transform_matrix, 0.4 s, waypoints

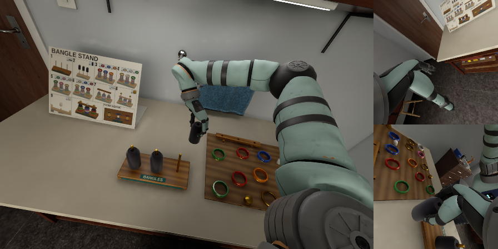R 450 -354 158, 0 0 -100, -100 1 0, 36, tips 13 14 105, 18 63 106, 3 61 105. L 337 400 306, 0 0 -100, -100 0 0, 81, tips 13 10 103, 18 -89 104, 3 -90 105. Base. Head -37 31. Camera 188 -54 521, 55 -51 -66, -58 -80 14
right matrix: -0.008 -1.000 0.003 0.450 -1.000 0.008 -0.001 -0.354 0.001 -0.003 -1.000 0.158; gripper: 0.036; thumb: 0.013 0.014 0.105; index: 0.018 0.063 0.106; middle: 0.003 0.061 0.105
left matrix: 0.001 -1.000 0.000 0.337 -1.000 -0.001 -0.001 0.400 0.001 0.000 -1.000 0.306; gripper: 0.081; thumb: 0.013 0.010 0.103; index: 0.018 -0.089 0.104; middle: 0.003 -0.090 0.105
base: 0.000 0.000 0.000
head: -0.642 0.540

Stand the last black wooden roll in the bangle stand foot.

right matrix: -0.155 -0.988 -0.004 0.419 -0.988 0.155 0.002 -0.289 -0.001 0.005 -1.000 0.209; gripper: 0.021; thumb: 0.014 0.039 0.099; index: 0.017 0.045 0.101; middle: 0.004 0.053 0.103
left matrix: 0.001 -1.000 -0.002 0.337 -1.000 -0.001 0.001 0.401 -0.001 0.002 -1.000 0.306
base: 0.000 0.000 0.001
head: -0.640 0.541
